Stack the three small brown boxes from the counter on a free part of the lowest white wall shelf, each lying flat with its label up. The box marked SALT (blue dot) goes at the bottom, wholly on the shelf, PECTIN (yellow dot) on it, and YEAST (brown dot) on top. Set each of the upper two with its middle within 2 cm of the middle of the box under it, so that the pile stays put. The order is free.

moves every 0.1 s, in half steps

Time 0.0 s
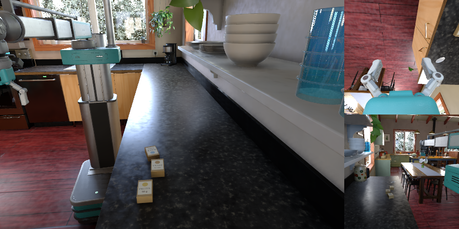C522 R388544375500600499598500519070e385495401

hold
R516500507
R541500516502498499500
R566500525504498499500
R580500533506498500500
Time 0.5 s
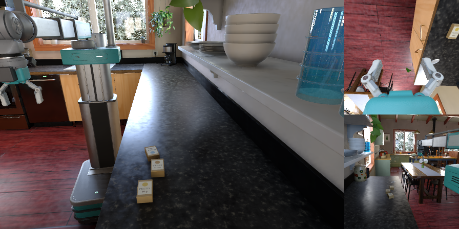C522 R397544379500600501598500520070e392495403

R587500541506498500500
R589498544506496500500
R589498546506496500500
R588498547506496500500
R586498550508496499500
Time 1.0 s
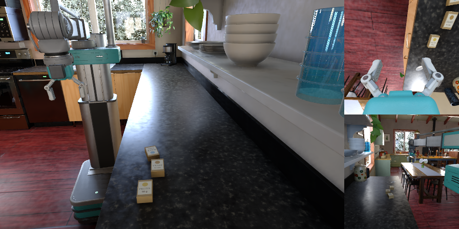C522 R424544392500600507597498523070e414495411

R585498552507498502500
R582498556507498502500
R580498556506496500500
R579498559507496502500
R580498561507496502500
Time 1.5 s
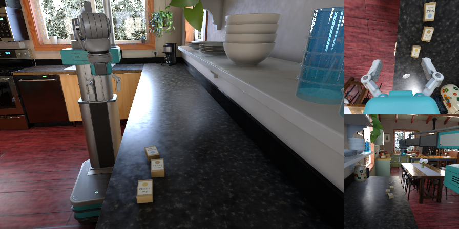C522 R444544406498599513597498526070e435495422

R578498561507496502500
R573498566507496502500
R571498566507498502500
R570496569507496502500
R565498567506496504500
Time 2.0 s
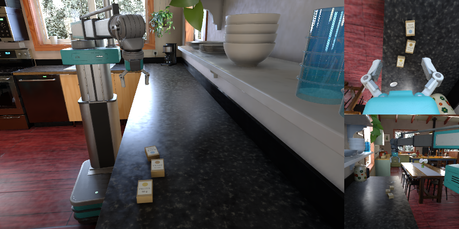C522 R467543426495598520595499530070e455495436

R559498561506498504500
R549498554505498502500
R539498545504498500500
R525498531503498501500
R510498513
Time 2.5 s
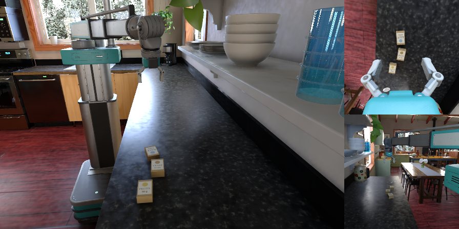C522 R478543438492597523595500531070e467495447

hold
hold
R500500500
R500504500
R500514500e500514500
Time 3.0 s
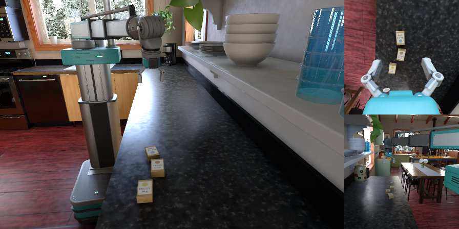C522 R478544438492597523595500531070e467496447

R500524500e500524500
R500532500e500532500
R500538500e500538500
R500546500e498542501
R500554500e499544503
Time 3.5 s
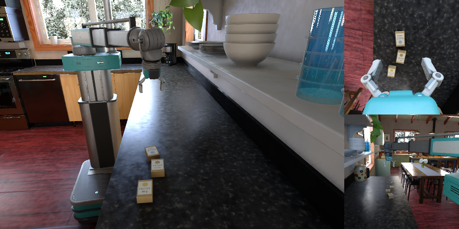C522 R478554438493597523595500531070e467505447

R500556500e499542503
R500556500e499542503
R500554500e500544500
R500554500e500544500
R500556500e498542501
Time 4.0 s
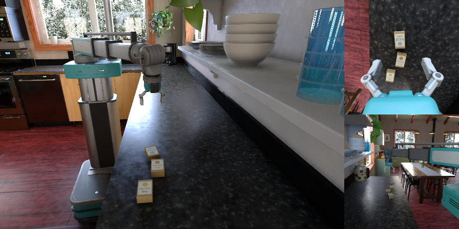C522 R478566438493597522595500531070e467517447

R500556500e498542501
R500556500e500544500
R500556500e500544500
R500556500e500544500
R500554500e500544500
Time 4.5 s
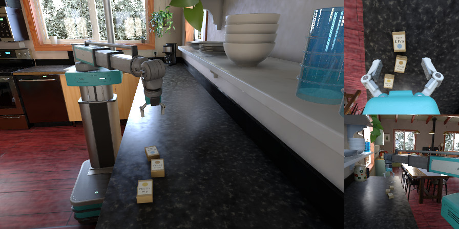C522 R478578437493597522595500531070e467530447

R500554500e500542500
R500552500e500542500
R498554501e498542501
R498556501e499542503
R500556500e501542502
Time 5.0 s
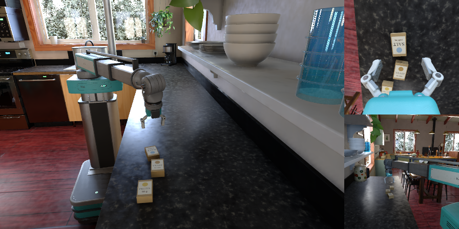C522 R478591438493597522595500531070e467542447

R500554500e500542500
R500556500e500542500
R500556500e500544500
R500554500e500544500
R500548500e501542497
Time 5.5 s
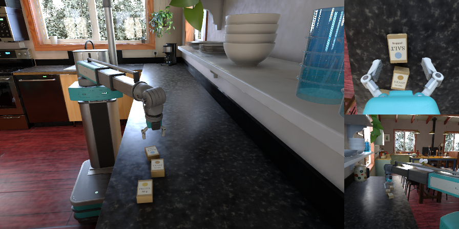C522 R478604437493597522595500531070e467555447

R500540500e501540497
R500526500e501528497
R500512500e500512500
hold
hold
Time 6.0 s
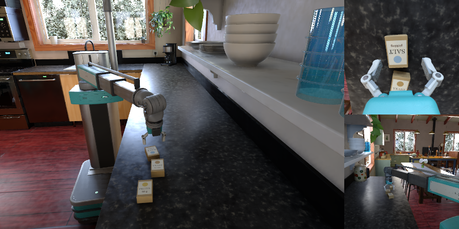C522 R478609437492597523595500531070e467561447

R488498503
R478498504
R482498503
R494500500
hold
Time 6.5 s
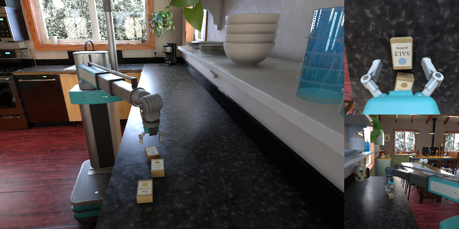C522 R475609438492597523595500531070e464561447

hold
R500502500
R500510500e500512500
R500526500e500526500
R500542500e498538501
R500550500e499544503
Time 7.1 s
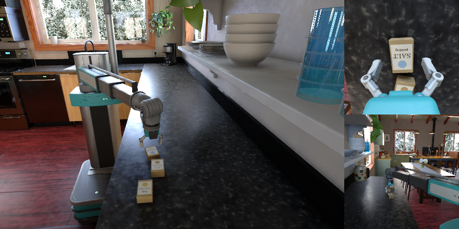C522 R475614438492597523595500531070e464566447

R500548500e499544503
R500542500e500542500
R500526500e500528500
hold
hold
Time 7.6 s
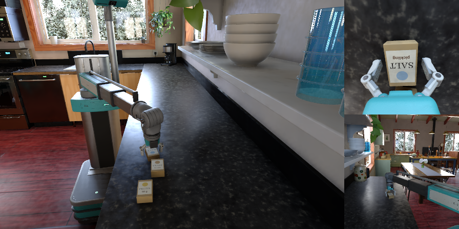C522 R475623438492597523595500531070e464575447

R500498500500500500478
R500500500
hold
hold
hold
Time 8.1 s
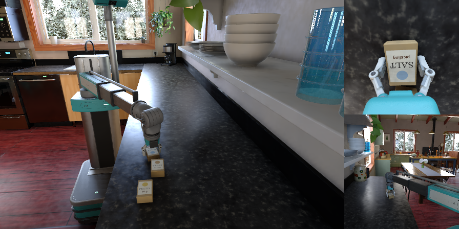C522 R475622438492597523595500531050e464575447

hold
R500500500500500500497
hold
hold
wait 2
R499498503504508500500
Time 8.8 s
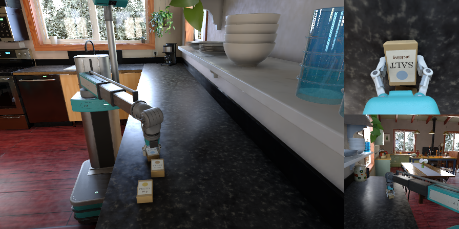C522 R475622438493597523595500531050e464575447

R500496504507514502500
R498494507512520502500
R499492509514526503500
R499490509516530502500
R501490508516530502500
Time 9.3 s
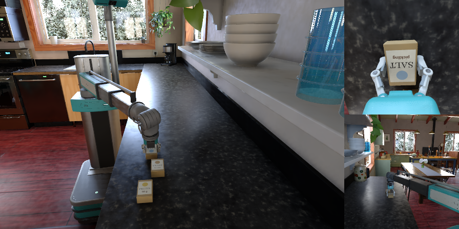C522 R475621440498593536600500507050e462575444

R501488508518530502500
R499486509517532500500
R499486509517532500500
R499486509516530498500
R501484508517530495500
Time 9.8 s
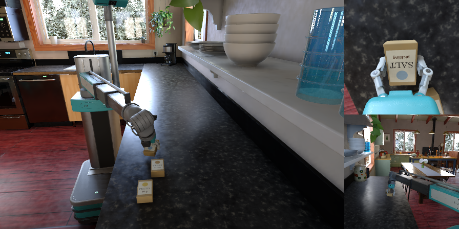C522 R475617442512586550597500478050e457575440

R499484509517532495500
R499486509514532497500
R500488511511532496500
R501490513509534494500
R499492513505534496500
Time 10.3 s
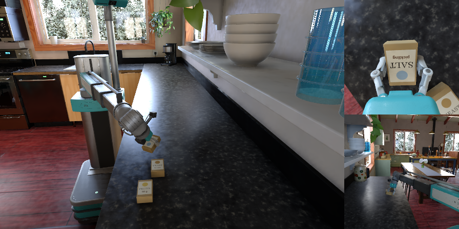C522 R475614445532579552586500448050e448575441

R499496513504532499500
R499498513502530499500
R500500511500526500500
R499502509498520501500
R500506504495512504500
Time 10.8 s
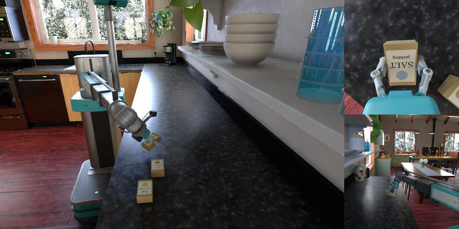C522 R475614448543579543571500429050e442575449

R498512501490504508500
R499518498486500514500
R500522500483500517500
R500524500480500519500
R498522501480500519500
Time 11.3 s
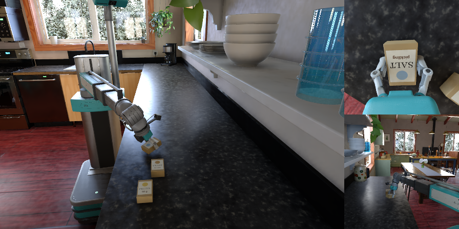C522 R475619448532589532570500429050e446575454

R497518499481500518500
R497514499485500517500
R499508498486500514500
R499506498489500511500
R500504500492500507500
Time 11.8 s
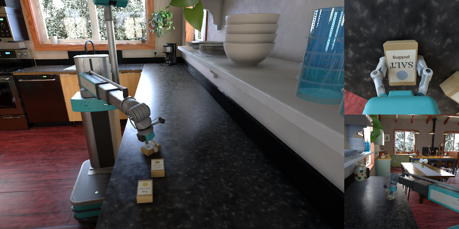C522 R474622448519597518570500429050e451575459

R500504500494500507500
hold
hold
R500500500
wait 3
R500500500500500500520
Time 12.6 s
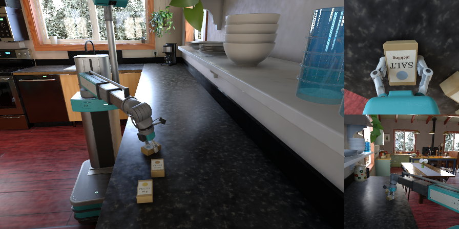C522 R474622448516597516570500429050e452575460

hold
hold
hold
hold
hold
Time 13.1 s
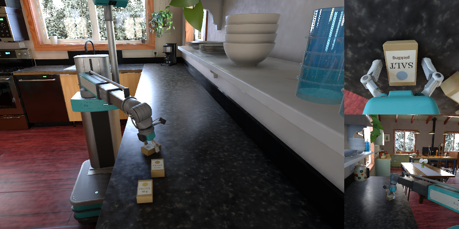C522 R474623448516597516570500429070e452575461

hold
hold
R500496500
R500486500e500486500
R500472500e500472500
R500466500e500466500
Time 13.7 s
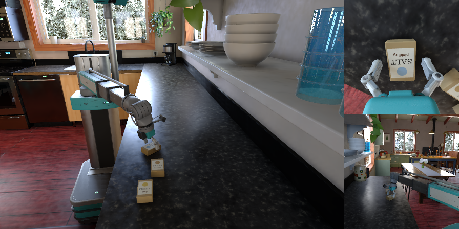C522 R474619448516597516570500429070e452572461

R500474500e500474500
hold
hold
R500498500505500496500
R500492500511500489500
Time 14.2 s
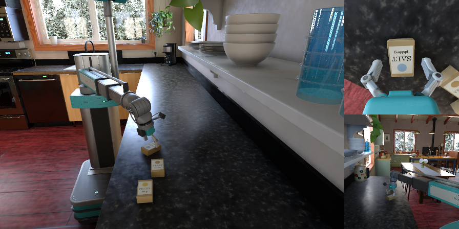C522 R475616448519596518570500429070e452569460

R501486497517498483500
R501482491520496479500
R502486461516486485500
R502492428508472493500
R502500409502466499500
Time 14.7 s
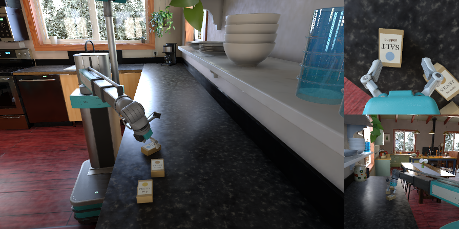C522 R475613439527591533578500437070e449569445

R502502407499464503500
R502502407496464501500
R498504404496464501500
R499504406496466501500
R502502407494466502500
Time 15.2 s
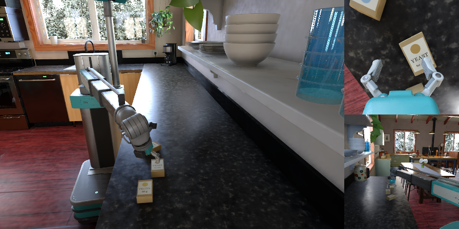C522 R475614410512592537595500470070e456569417

R502502407494464502500
R500502408496464500500
R499504412496468500500
R501502420496470501500
R501502433496474501500
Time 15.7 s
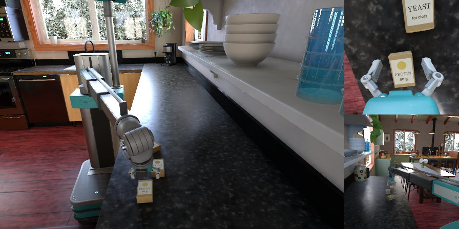C522 R475615386499593536600500501070e463569393

R500502446496480500500
R499500470497488499500
hold
hold
hold
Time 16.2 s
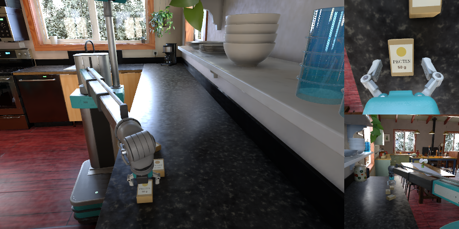C522 R475615381497594534600500509070e465569386

R500500500
R500510500e500510500
R500524500e500526500
R500536500e500536500
R500536500e500536500
R500522500e500522500
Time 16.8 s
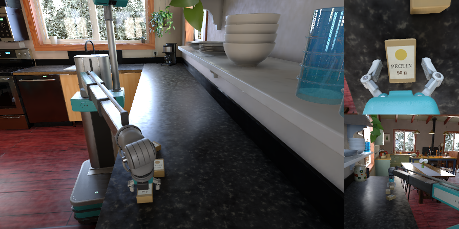C522 R475621380497594534600500509070e465576386

hold
hold
hold
hold
R500500500500500500478
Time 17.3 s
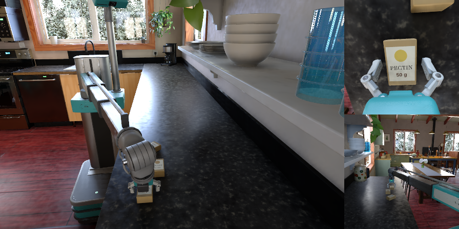C522 R475622380497594534600500509070e465576386

hold
hold
hold
hold
hold
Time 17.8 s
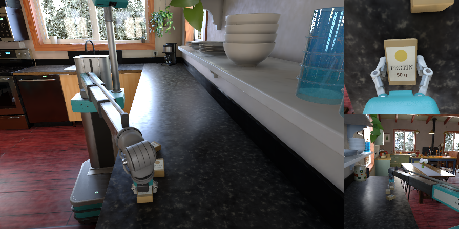C522 R475622380497594534600500509050e465576386

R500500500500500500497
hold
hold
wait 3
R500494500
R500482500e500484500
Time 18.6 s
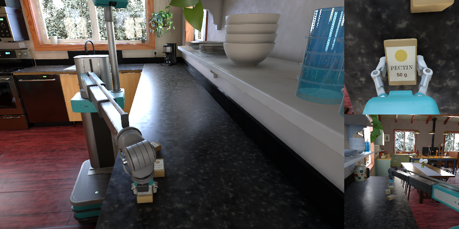C522 R475622380497594534600500509049e465576386

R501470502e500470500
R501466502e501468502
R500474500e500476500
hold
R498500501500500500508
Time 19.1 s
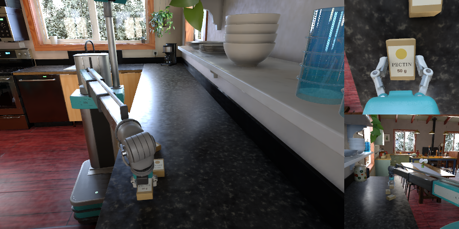C522 R475615380497594534600500509050e465570386

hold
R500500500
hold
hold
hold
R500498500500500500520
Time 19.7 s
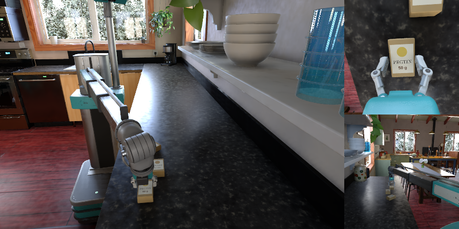C522 R475616380497594534600500509048e465570386

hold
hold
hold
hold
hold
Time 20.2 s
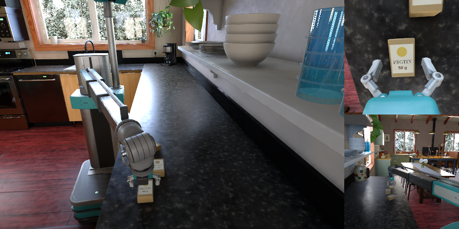C522 R475616380497594534600500509070e465570386

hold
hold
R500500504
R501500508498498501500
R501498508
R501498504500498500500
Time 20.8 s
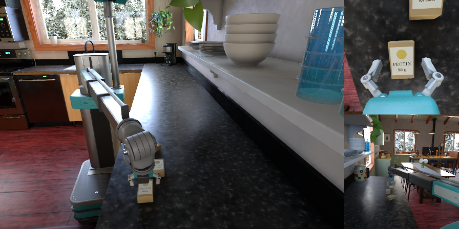C522 R475616382497594534600500510070e465570388

hold
hold
R500502500
R500510500e500512500
R500524500e500526500
R500534500e500534500
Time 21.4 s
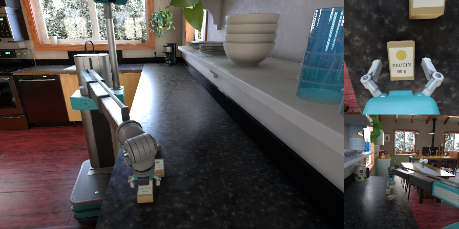C522 R475618382497594534599500510070e466572388

R500532500e500532500
R500516500e500516500
hold
hold
R500498500500500500478
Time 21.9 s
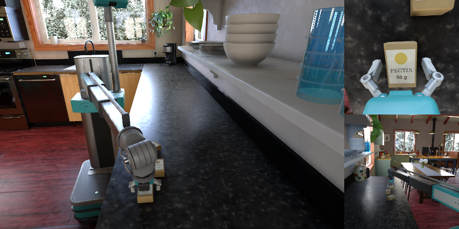C522 R475622382497594534599500510070e466577388

hold
hold
hold
hold
hold
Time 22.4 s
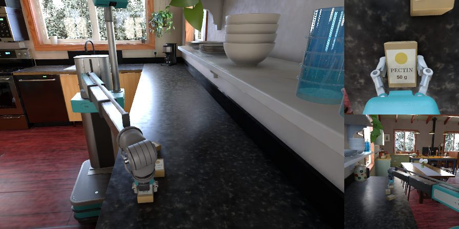C522 R475622382496594534599500510050e466577388

R500500500500500500496
hold
hold
hold
hold
R500496500
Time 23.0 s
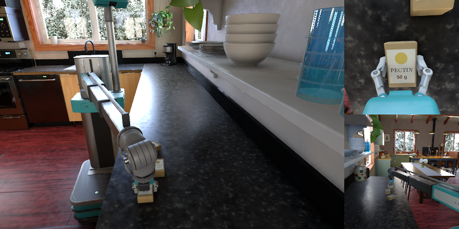C522 R475622382496594534599500510049e466577388

R500486500e500486500
R499472503e500474500
R499466503e500466500
R500472500e500474500
hold
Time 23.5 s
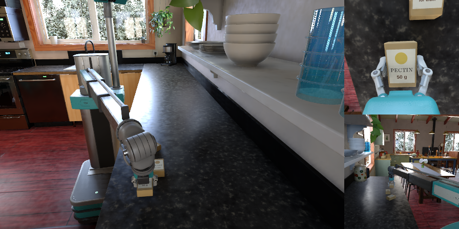C522 R475616382496594534599500510049e466570388

R500498500
hold
hold
R501498502
R502496510503506501500
R503494523507512502500
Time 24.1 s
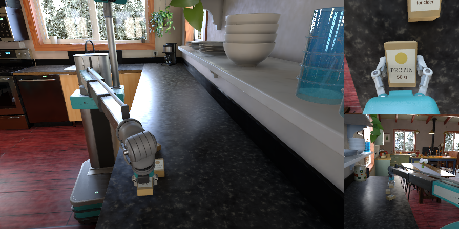C522 R475616383497593536600500507049e466570388

R505492535511520500500
R508490542513524499500
R508488548514528499500
R509488550516530498500
R509486550516530498500
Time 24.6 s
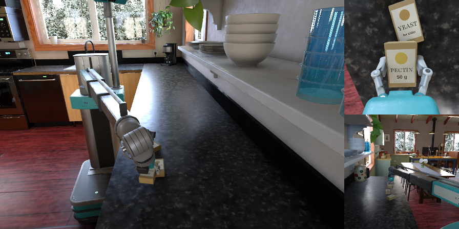C522 R478613396509588547598500482049e463570394

R509486550516530496500
R510484552516530496500
R508484553514530497500
R511484556513530495500
R512486562510530494500
